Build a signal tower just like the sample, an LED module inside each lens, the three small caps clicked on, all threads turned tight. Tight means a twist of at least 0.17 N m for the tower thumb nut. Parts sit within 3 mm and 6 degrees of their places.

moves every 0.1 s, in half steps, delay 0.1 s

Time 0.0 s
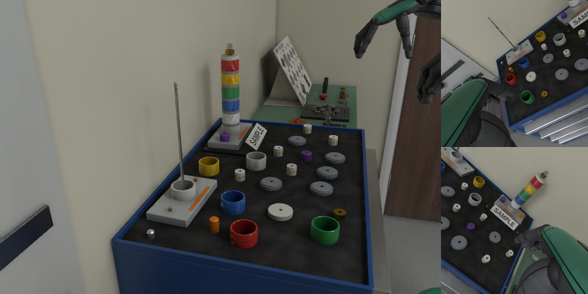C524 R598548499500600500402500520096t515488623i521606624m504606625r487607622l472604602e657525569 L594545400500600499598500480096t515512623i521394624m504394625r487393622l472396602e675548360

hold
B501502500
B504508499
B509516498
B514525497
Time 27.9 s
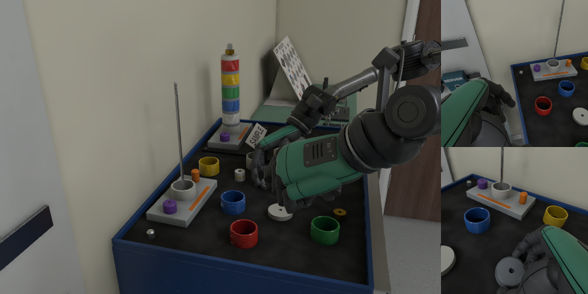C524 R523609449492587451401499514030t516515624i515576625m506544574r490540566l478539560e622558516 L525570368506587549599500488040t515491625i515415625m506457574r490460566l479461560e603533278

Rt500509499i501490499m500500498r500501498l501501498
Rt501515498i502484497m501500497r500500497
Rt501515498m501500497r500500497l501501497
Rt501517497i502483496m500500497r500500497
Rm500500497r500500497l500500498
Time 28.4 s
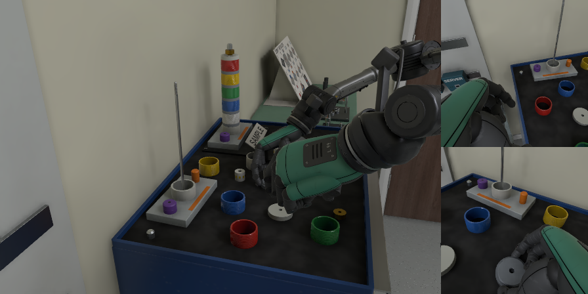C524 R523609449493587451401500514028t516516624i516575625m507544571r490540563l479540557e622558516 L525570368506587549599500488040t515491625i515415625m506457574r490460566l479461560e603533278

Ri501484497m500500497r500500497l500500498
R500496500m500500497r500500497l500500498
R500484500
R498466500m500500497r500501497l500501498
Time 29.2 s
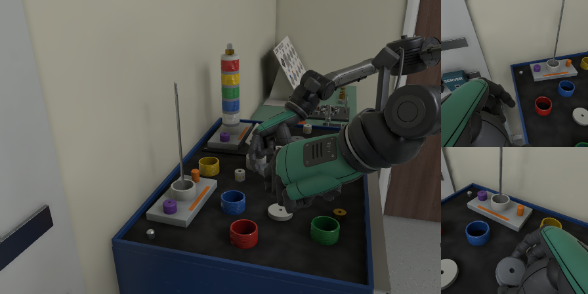C524 R520596449492587451401500515028t516516624i515575625m506544564r490541557l478541552e618553516 L525570368506587549599500488040t515491625i515415625m506457574r490460566l479461560e603533278

R441410498500508500500
R439410498500508500500r499501499
R439410498500508500500
R437412499500508500500
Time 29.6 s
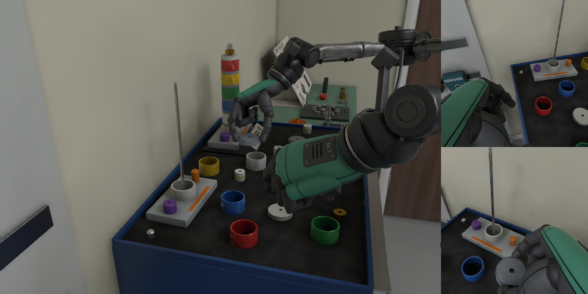C524 R509579449490587451402500520028t516516624i515575626m506545563r490542556l478542551e610548512 L525570368506587549599500488040t515491625i515415625m506457574r490460566l479461560e603533278

R435412499500506500500
R435412497502506502500
R437414495502508502500
R437414495500508502500
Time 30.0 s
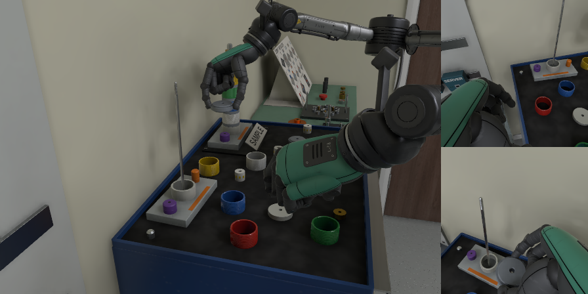C524 R495559448488587451403500525028t516516624i515575626m506545563r489542556l478542551e599539502 L525570368506587549599500488040t515491625i515415625m506457574r490460566l479461560e603533278

R440422490500508502500
R445434485500508500500
R461460477
R476484471502504502500
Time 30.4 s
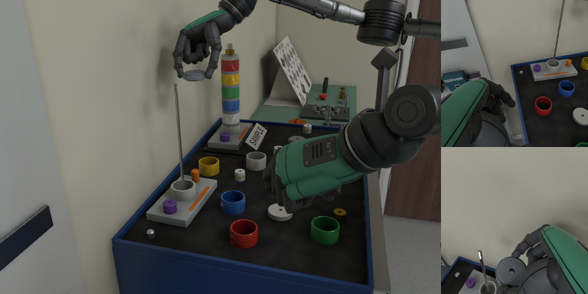C524 R481541445486586452405501530028t516516624i515575626m506545563r489542556l478542551e588527484 L525570368506587549599500488040t515491625i515415625m506457574r490460566l479461560e603533278

R487496482
R495498495500502502500
R500500502
hold
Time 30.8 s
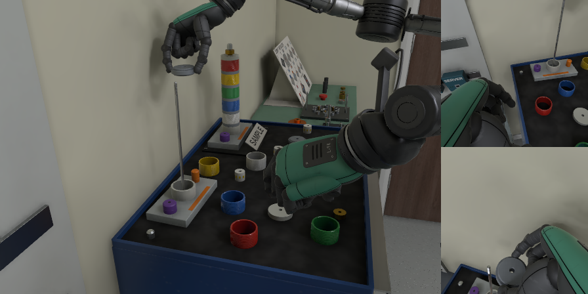C524 R478540442485587453405500531028t516516624i515575626m506545563r489542556l478542551e587526481 L525570367506587549599500488040t515491625i515415625m506457574r490460566l479461560e603533278

R500500498
R491498477
R484498456
R484502454
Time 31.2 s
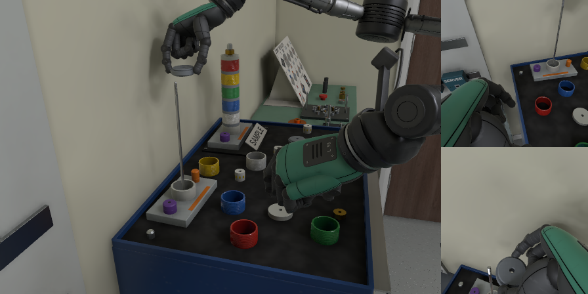C524 R477540440484587452405500532028t516516624i515575626m506545563r489542556l478542551e586526479 L525570368506587549599500488040t515491625i515415625m506457574r490460566l479461560e603533278

R487506465
R493506481
R497506494
R500510500
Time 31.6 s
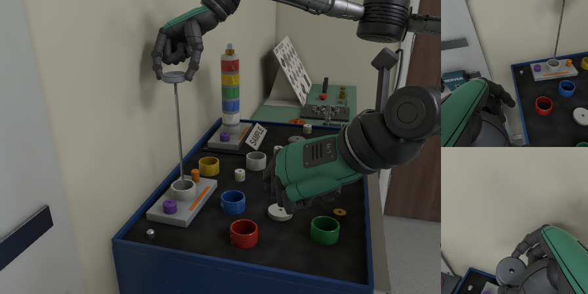C524 R475541432485587453405500531028t516516624i515575626m506545563r489542556l478542551e584525471 L525570367506587549599500488040t515491625i515415625m506457574r490460566l479461560e603533278

R500514500
hold
R500504498
Rt502517497r500501500
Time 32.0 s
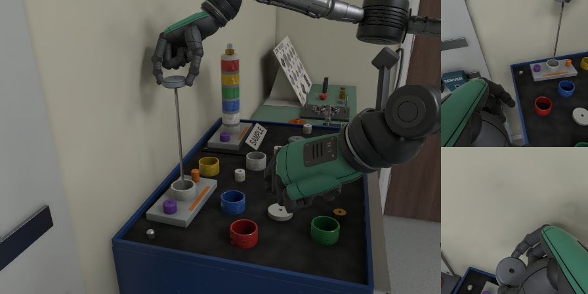C524 R474544432484587453405500532029t516516624i515574626m506545563r489542556l478542551e584526472 L525570368506587549599500488040t515491625i515415625m506457574r490460566l479461560e603533278

R500500500
R500502500
R500520500
R500542500
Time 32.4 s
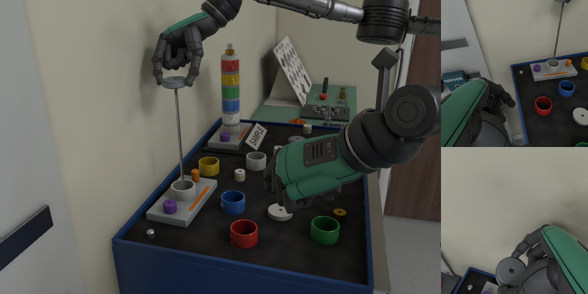C524 R474544432484587453405500532029t516516624i515574626m506545563r490543556l478542551e584526472 L525570368506587549599500488040t515491625i515415625m506457574r490460566l479461560e603533278

R500562500
R500574500
R500580500
R502580500
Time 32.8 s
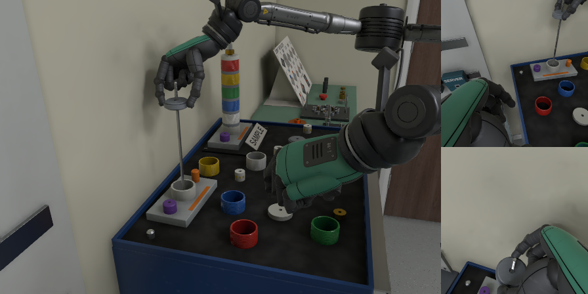C524 R474559432484587453405500532029t517516624i515574626m506545563r490543556l478542551e585535476 L525570368506587549599500488040t515491625i515415625m506457574r490460566l479461560e603533278

R502580500
R502580500
R500580500
R500580500
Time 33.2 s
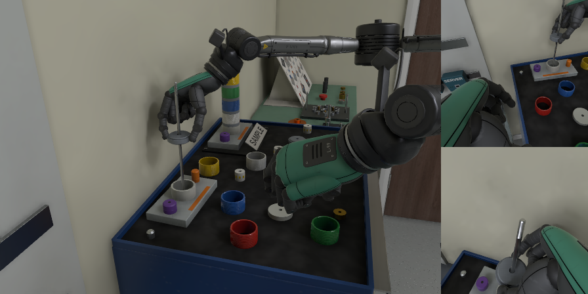C524 R475574432484587453405500532029t517516624i515574626m506545563r490543556l478542551e585541478 L525570368506587549599500488040t515491625i515415625m506457574r490460566l479461560e603533278

R502580498
R502576500
R500562500
R500546498
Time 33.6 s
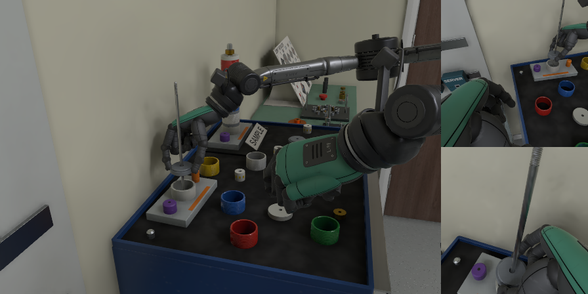C524 R475592432484587453405500532028t517516624i515575626m506545563r490543556l478542551e586548476 L525570368506587549599500488040t515491625i515415625m506457574r490460566l479461560e603533278

R502528498
R502516500
hold
R500506500500500500500
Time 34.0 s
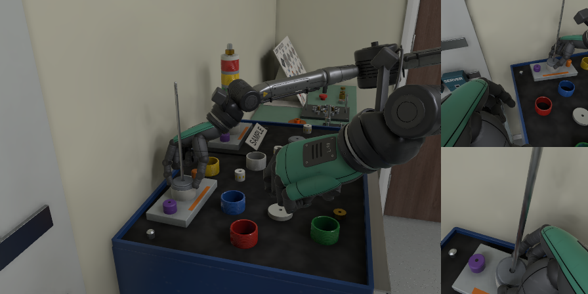C524 R475599432484587453405500532028t516516624i516575626m506545563r490543556l478542551e586551475 L525570368506587549599500488040t515491625i515415625m506457574r490460566l479461560e603533278

hold
hold
R498500500500500500500
hold
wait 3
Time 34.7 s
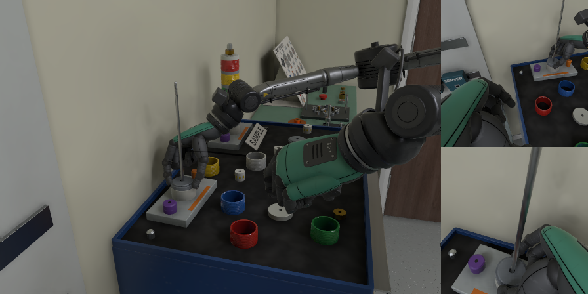C524 R474599432483587453405499531028t517516624i516575626m506545563r490543556l478542551e586552475 L525570368506587549599500488040t515491625i515415625m506457574r490460566l479461560e603533278

R500500500
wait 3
R500502500500498500500t501512499i501487498
R502504498500496498500t500504500i500496500
R502504498500494498500t500499500i500501500
R502504498500494498500t500499500i500501500
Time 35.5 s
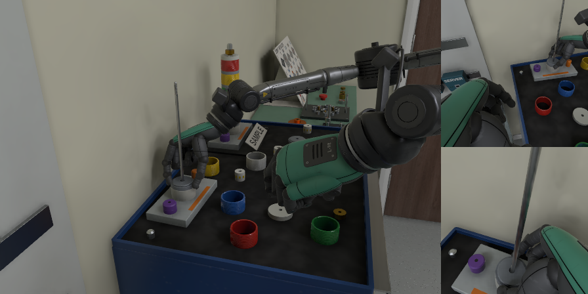C524 R474599432485587452405500530030t517515624i515576626m506545563r490543556l478542551e586552475 L525570368506587549599500488040t515491625i515415625m506457574r490460566l479461560e603533278

R500502500500494500500t500498500i500501500
R500500502500494500500t500497500i500501500
R503498508t499495500i500506500m500500502r500499501l500499501
R506494517t499497500i500506500m500499506r500500503
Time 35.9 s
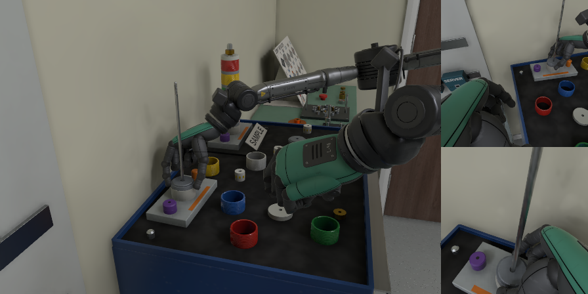C524 R475599432487587452403500526033t517513624i515578626m506545563r490543556l478542551e586552474 L525570368506587549599500488040t515491625i515415625m506457574r490460566l479461560e603533278

R513490537t499499500i500504499m500498507r500499504l501498505
R520488556500498500500m500499507r500499503l501499503
R536488574500494500500i499499500m500500505r500497504l501499506
R554488583498492500500m500501504r500498504
